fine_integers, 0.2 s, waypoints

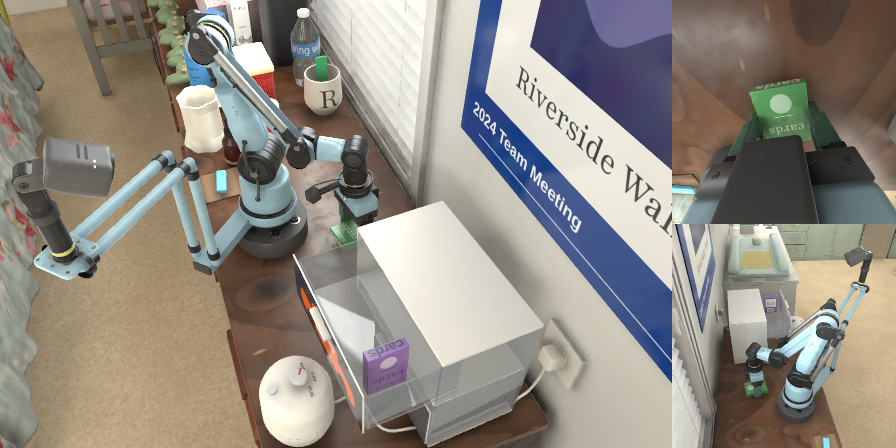R 179 50 36, 0 1 -100, 81 -59 -1, 63. Camera 536 -721 937, -32 62 -72, 90 44 -2
17906,4990,3558,-27909,-14249,-14,6317

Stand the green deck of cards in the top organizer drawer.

17977,340,4558,-27754,-14786,73,5121
